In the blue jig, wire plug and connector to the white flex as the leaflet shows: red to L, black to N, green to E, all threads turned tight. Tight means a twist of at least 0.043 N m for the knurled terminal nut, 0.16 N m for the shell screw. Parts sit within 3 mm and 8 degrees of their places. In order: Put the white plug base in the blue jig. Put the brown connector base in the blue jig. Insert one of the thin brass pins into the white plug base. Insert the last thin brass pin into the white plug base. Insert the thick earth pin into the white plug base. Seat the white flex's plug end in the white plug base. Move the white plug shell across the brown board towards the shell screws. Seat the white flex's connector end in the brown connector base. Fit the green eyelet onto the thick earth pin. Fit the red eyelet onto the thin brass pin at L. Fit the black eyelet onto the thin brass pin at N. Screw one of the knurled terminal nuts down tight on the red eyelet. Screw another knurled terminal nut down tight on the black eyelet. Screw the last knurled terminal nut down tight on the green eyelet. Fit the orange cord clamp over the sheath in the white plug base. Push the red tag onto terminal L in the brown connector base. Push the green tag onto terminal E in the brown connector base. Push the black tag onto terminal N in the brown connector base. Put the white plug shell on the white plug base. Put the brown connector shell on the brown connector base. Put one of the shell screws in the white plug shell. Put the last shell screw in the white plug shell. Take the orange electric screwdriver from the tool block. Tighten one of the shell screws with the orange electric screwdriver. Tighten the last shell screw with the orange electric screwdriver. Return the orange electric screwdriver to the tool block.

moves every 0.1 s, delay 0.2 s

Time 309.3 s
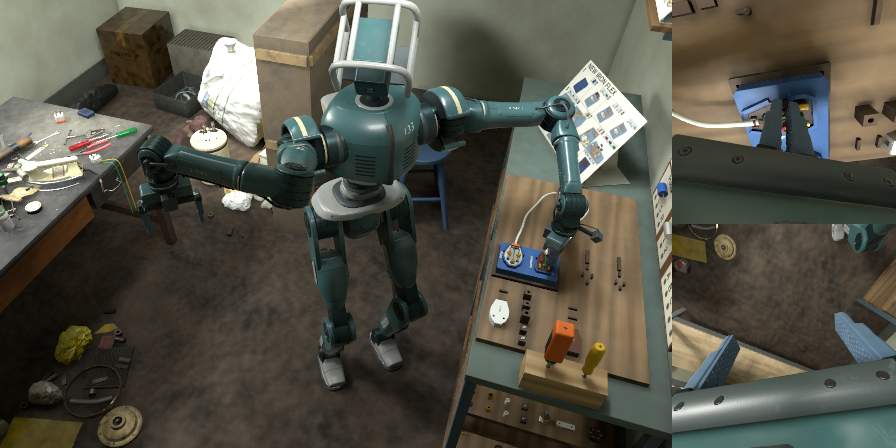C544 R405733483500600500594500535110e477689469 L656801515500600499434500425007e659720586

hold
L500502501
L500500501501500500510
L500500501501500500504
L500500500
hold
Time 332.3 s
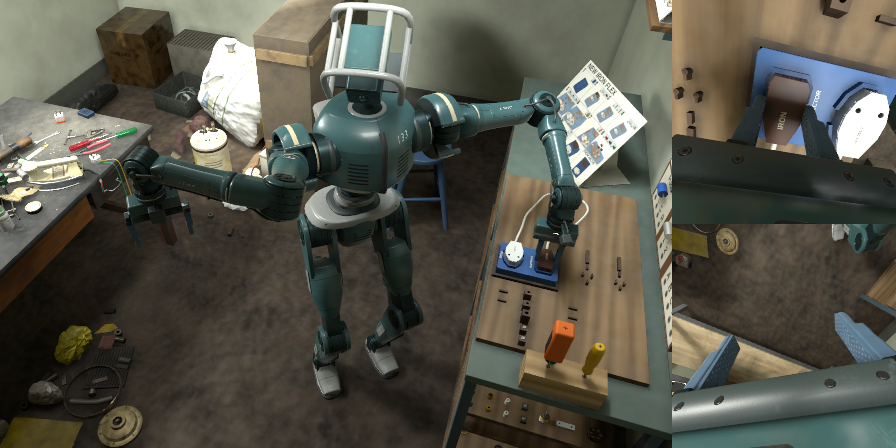C544 R400733473500600500593500535110e473689460 L652800517496599488406500534041e650721594

hold
hold
hold
L500488499
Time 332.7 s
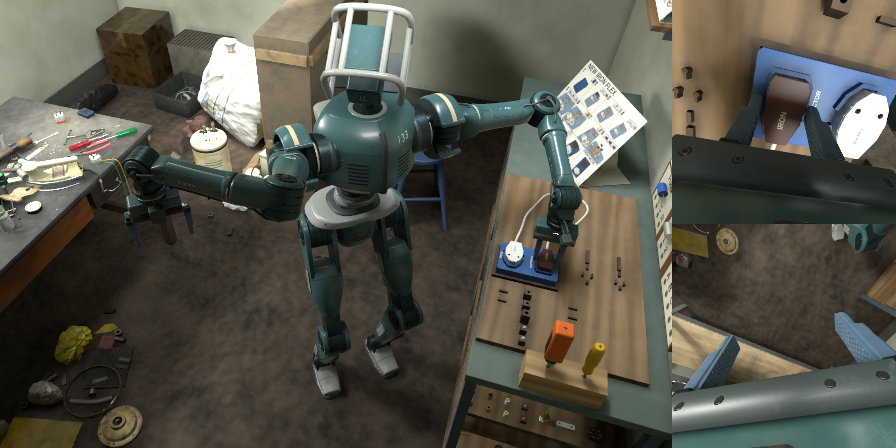C544 R400733473500600500593500535110e473689460 L652800517496599488406500533049e650721594

L498479495500501500500
L489482479502503499500
L480492461503505498500
L475497450504506498500e509493442
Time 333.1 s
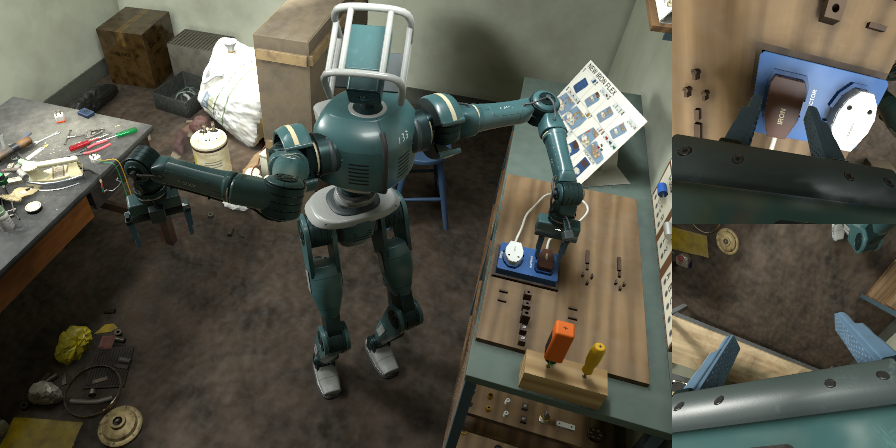C544 R400733473500600500593500536110e473689460 L650794514496599489406500535049e651720592

L475499449504506498466e504492437
L474500450504506499500e499493437
L475500450503506499500e494496439
L477499452503506498500e490498444
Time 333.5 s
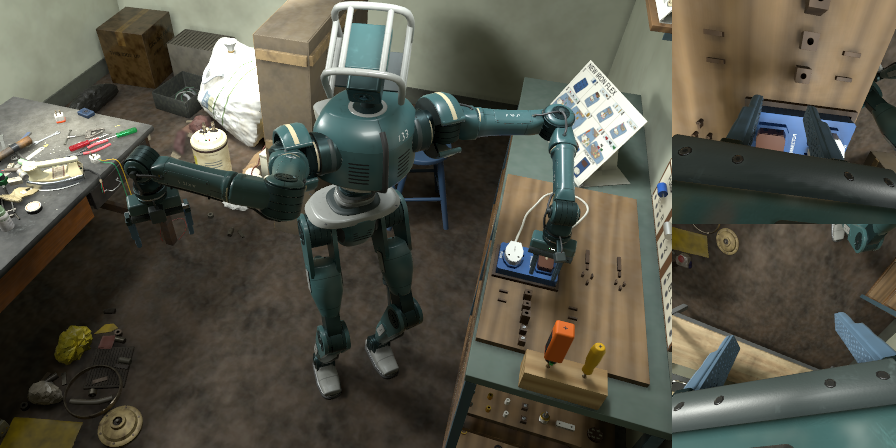C544 R400733473500600500593500535110e473689460 L640794492498600495410500543039e653718566

L479500458503505498500e487500450
L484500470502504499500e488498463
L490500481e492500478
L496499490500501500500
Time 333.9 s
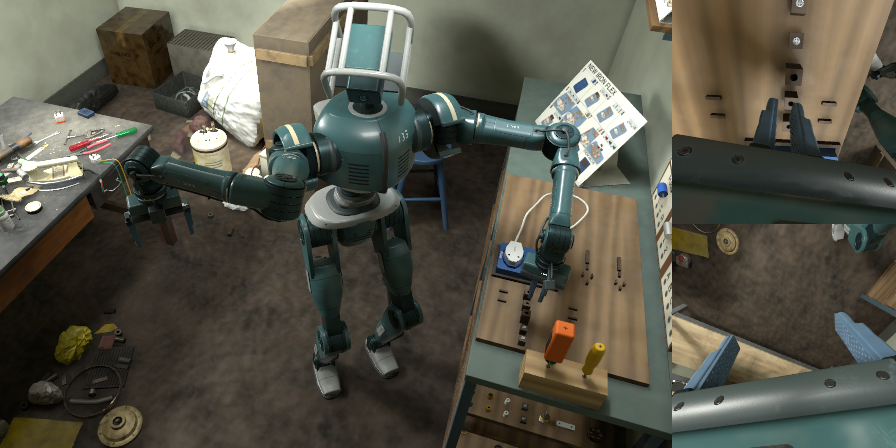C544 R400733473500600500593500536110e473689460 L631794474500600500413500550015e649717545

hold
L500501500
hold
hold
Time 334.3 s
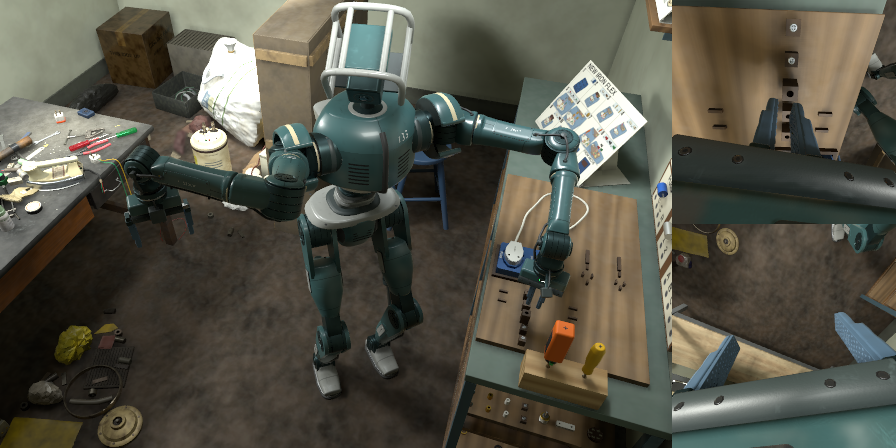C544 R400733473500600500593500536110e473689460 L630794472500600500414500550015e648717542

hold
L496502492
L491505484
L488511480
L489516480
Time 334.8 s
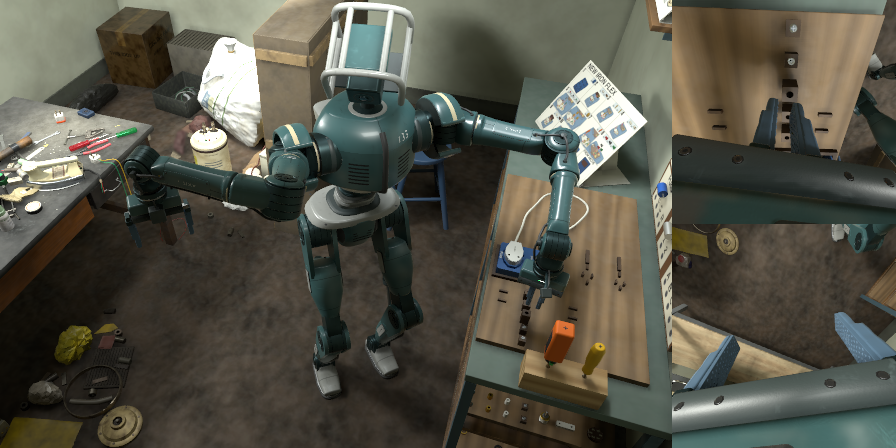C544 R400733473500600500593500535110e473689460 L629794470500600500414500550015e646718539

L492516486
L496512492
L498507497
hold
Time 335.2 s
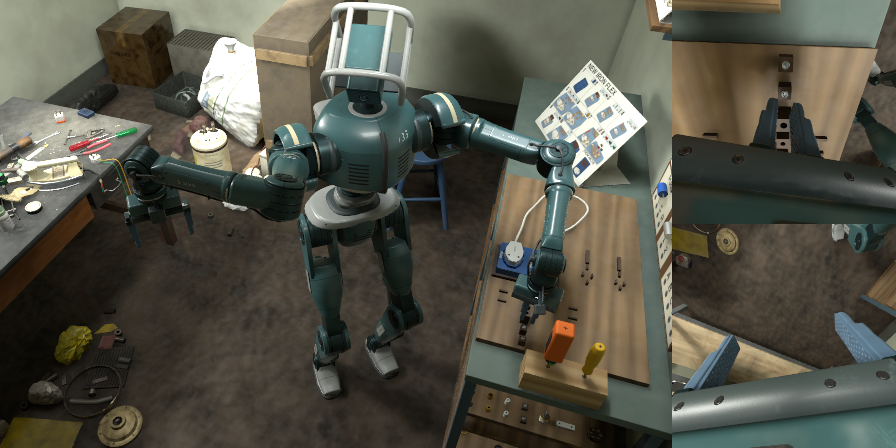C544 R400733473500600500593500535110e473689460 L625800463500600500414500550015e642721532

hold
hold
L501505500
L501510500
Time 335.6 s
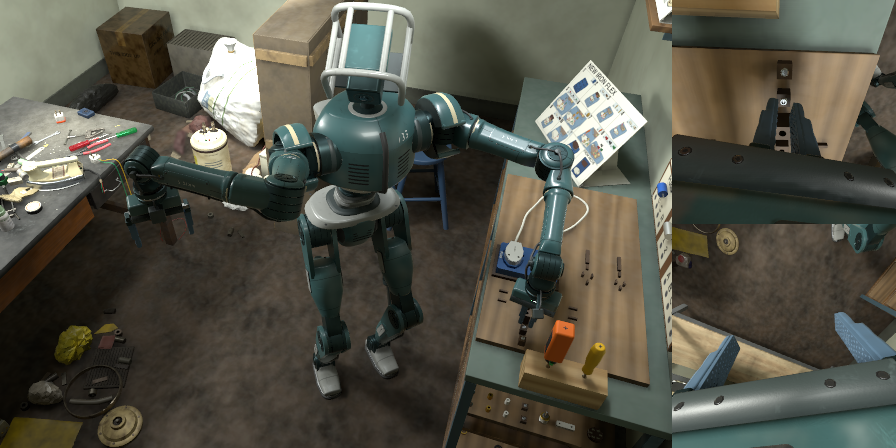C544 R400733473500600500593500535110e473689460 L625802463500600500414500550015e642722532

L501512501
L500511501
L500508500
L500506499
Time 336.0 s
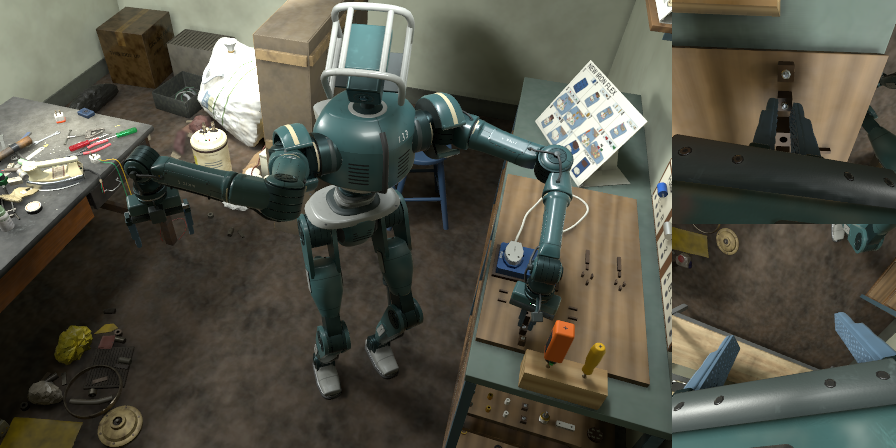C544 R400733473500600500593500536110e473689460 L625806463500600500414500550015e642724531

L500503500
hold
L500503500500500500485
hold
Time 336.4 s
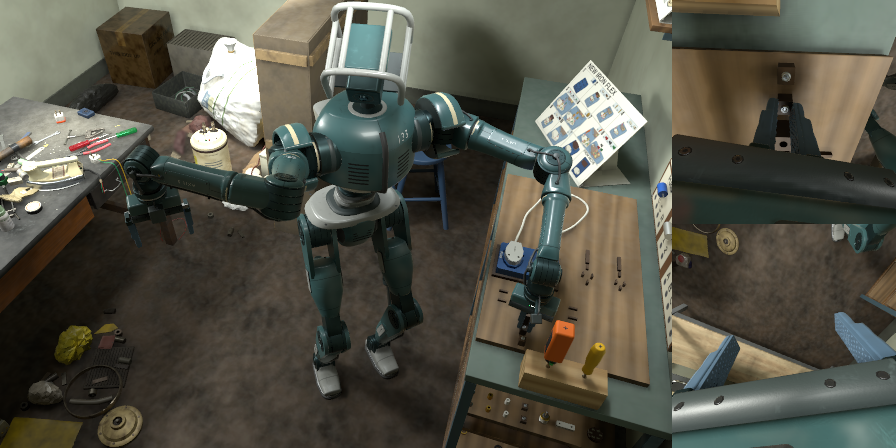C544 R400733473500600500593500536110e473689460 L625807463500600500414500550015e641724531

hold
hold
hold
hold
L501495501
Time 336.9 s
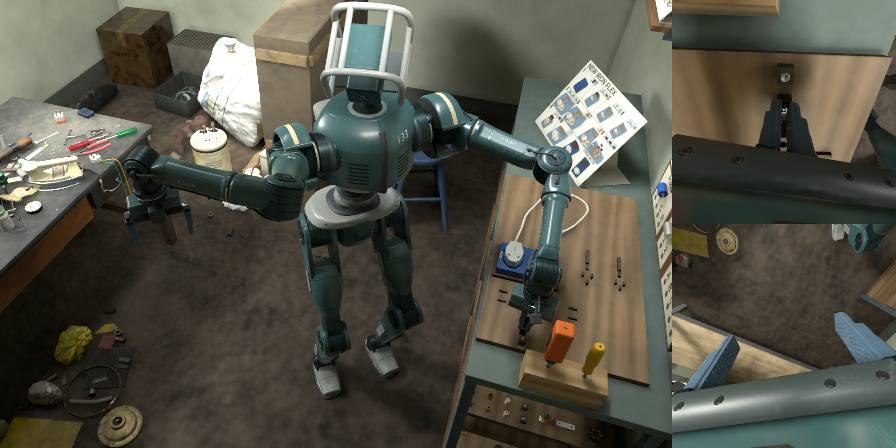C544 R400733473500600500593500535110e473689460 L625807463500600500414500550008e641724531

L501487501
L500477500
L500470500
L500464503
L500463509e506480511
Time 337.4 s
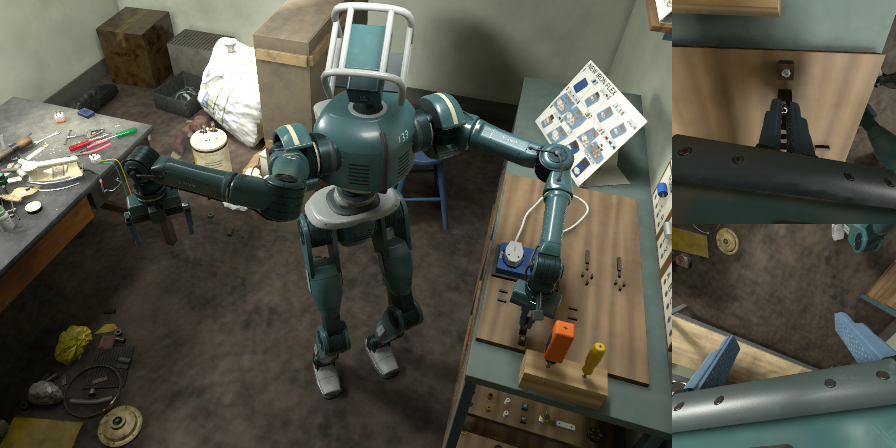C544 R400733473500600500593500535110e473689460 L625800463500600500414500550008e643720533

L501473525
L501486541
L501496550501498500500
L501499551501495500500
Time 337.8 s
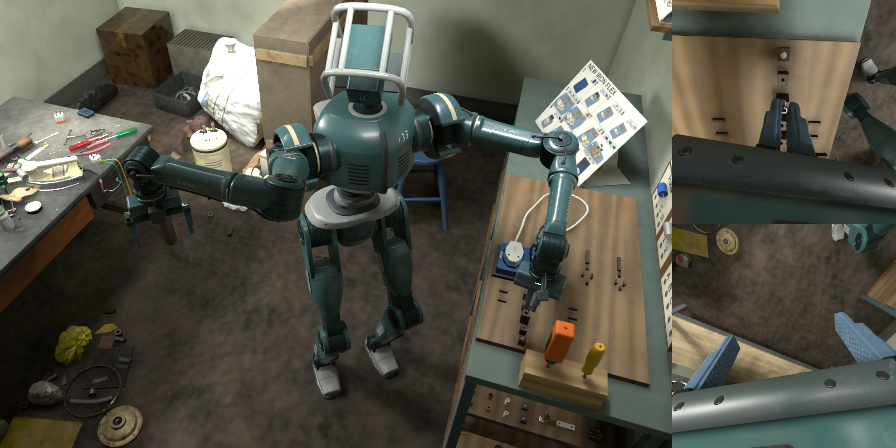C544 R400733473500600500593500536110e473689460 L625787470500600500414501550008e648714543

L501500551500494501500
L502500552500494500500
L502501552501493500500
L501501552501493500500
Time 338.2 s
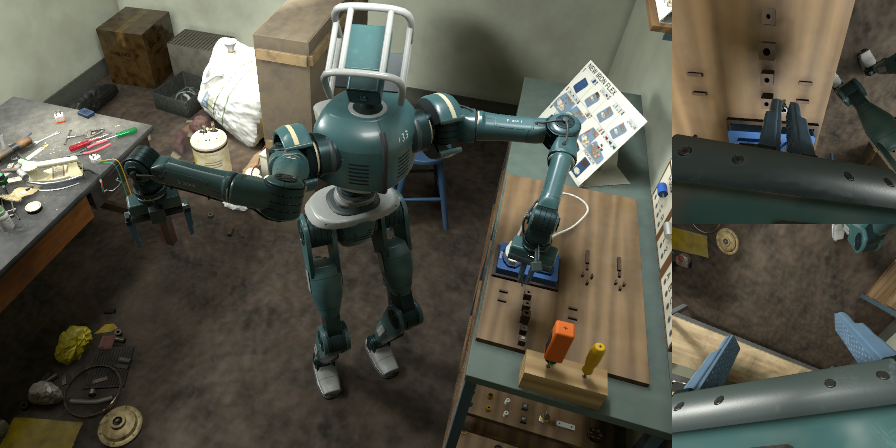C544 R400733473500600500593500536110e473689460 L626786495500600499410501544008e653715563

L501501550501494500500
L501501546500494500500
L501505533501495500500
L501509520
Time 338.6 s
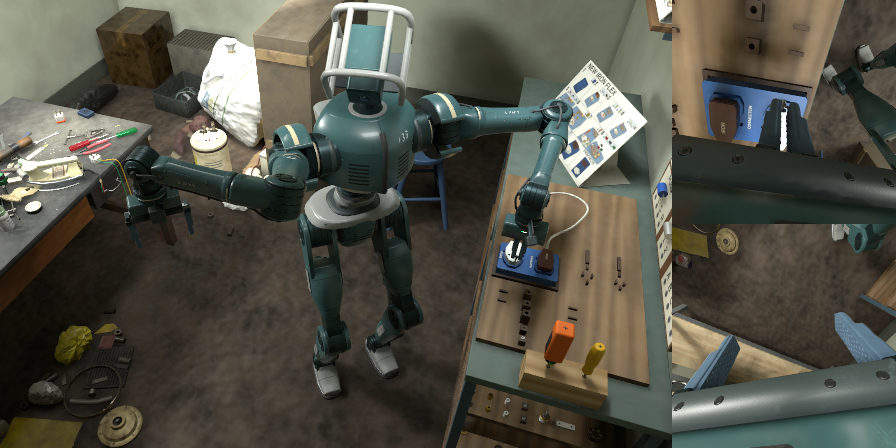C544 R400733473500600500593500535110e473689460 L626787513500600500407501536008e653718585

L501511509
L500510502
L500507500
hold
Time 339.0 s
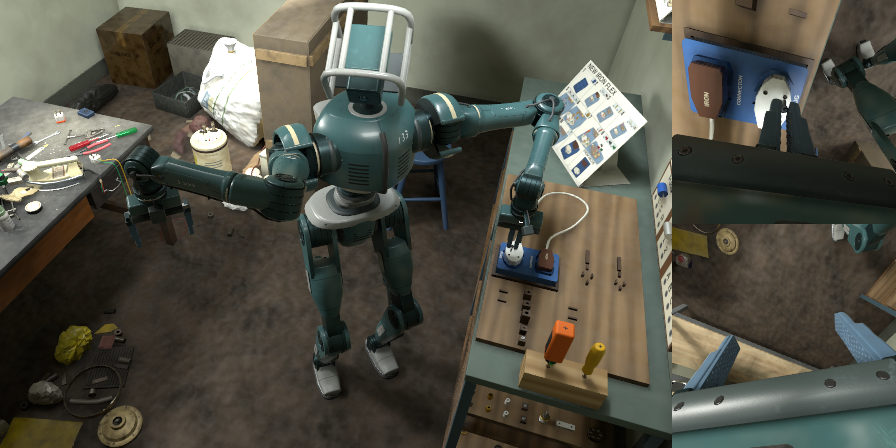C544 R400733473500600500593500535110e473689460 L626791521500600500406500533008e652720590

hold
hold
L500501500
L500503501
L500504501
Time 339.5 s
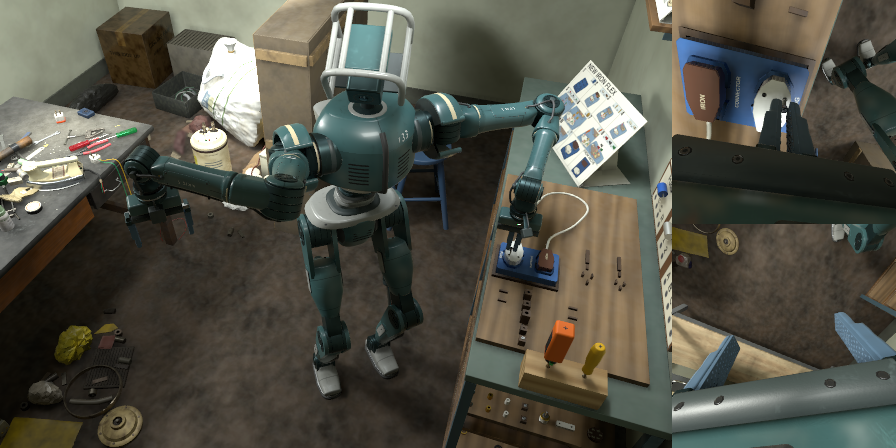C544 R400733473500600500593500535110e473689460 L626791521500600500406500533008e652720589

L500505501
L500506501
L500506500
L500506500
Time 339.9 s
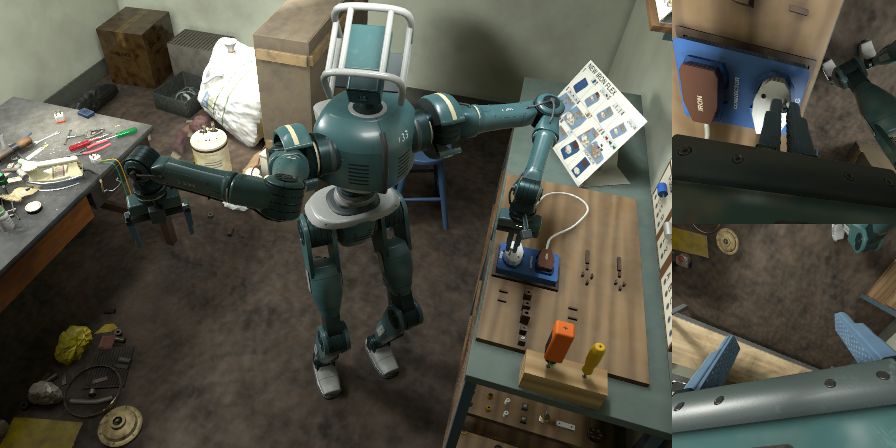C544 R400733473500600500593500536110e473689460 L626794522500600500406500533008e652720589

L500505500
L500505500
L500505500
L500505500
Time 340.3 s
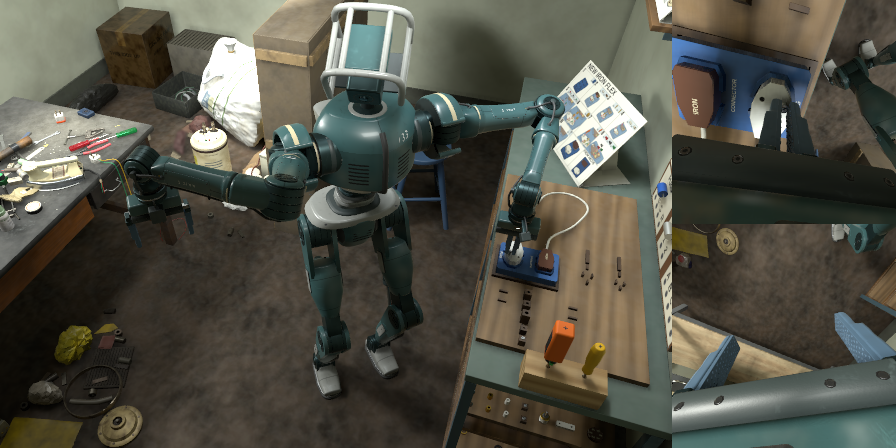C544 R400733473500600500593500536110e473689460 L626796522500600500406500533008e652720589

hold
hold
hold
L500500500499500500510
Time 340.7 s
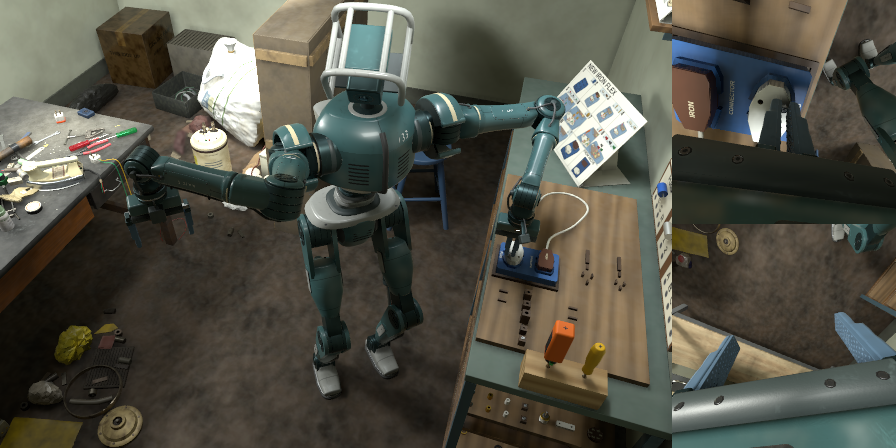C544 R400733473500600500593500535110e473689460 L626797522500600501406500533008e652721588

L500500500499500500506
hold
hold
hold
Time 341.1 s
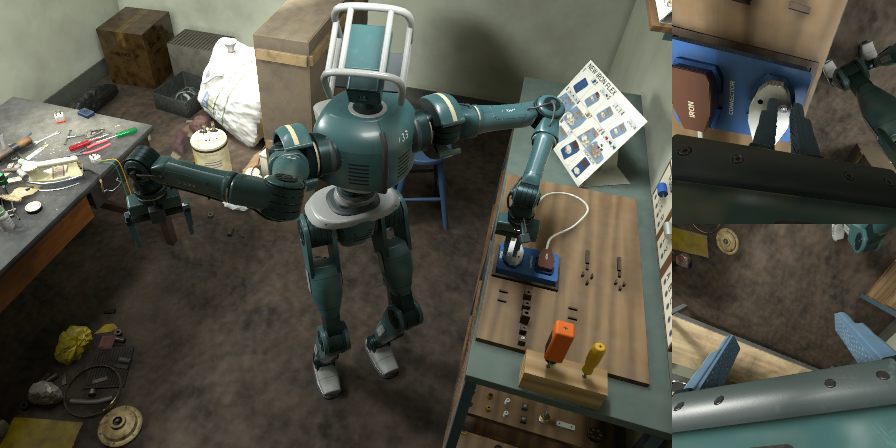C544 R400733473500600500593500535110e473689460 L626797522500600500406500533014e652721589

hold
L500490499
L499481496
Re499500500 L497483480500504500500e504492480
L495491463501508500500
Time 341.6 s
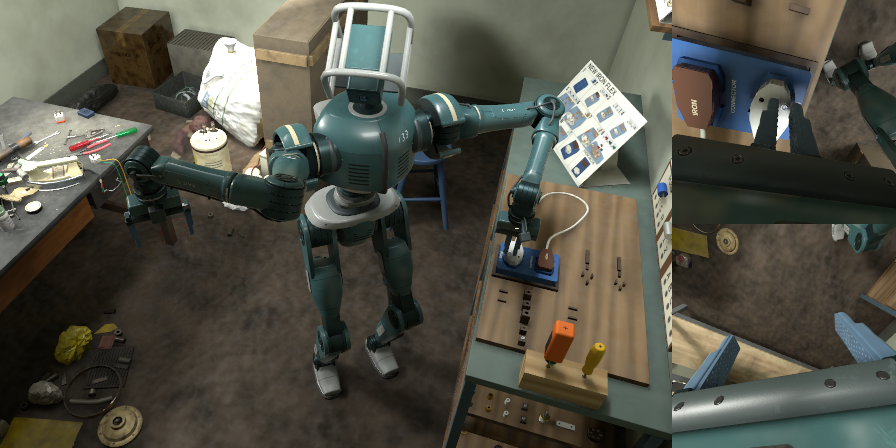C544 R400733473500600500593500535110e473689460 L626793521500600500406501533014e652720589

L494496452501510500500
L492499450500510501500
L492499450499511500500
L492499450499511500500
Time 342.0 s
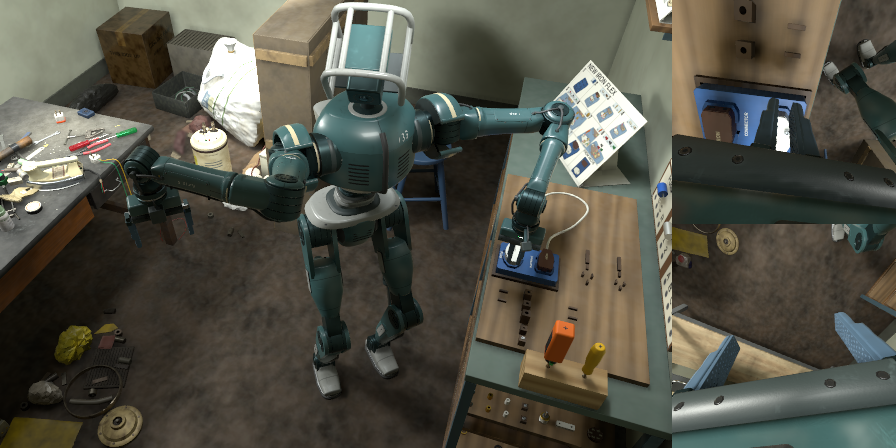C544 R400733473500600500593500535110e473689460 L624791503500600500411500545014e654716569

L493500449500510500500e490495451
L493500450500510500500
L493499453499510500500
L494500459499509500500
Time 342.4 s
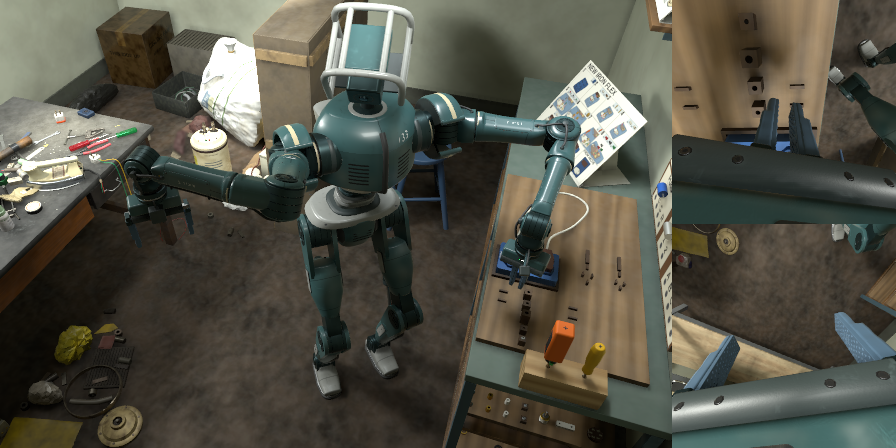C544 R400733473500600500593500535110e473689460 L621791481500600501419500558014e649715547

L496502470500506500500
L498504482500504500500
L499507491
L500508497
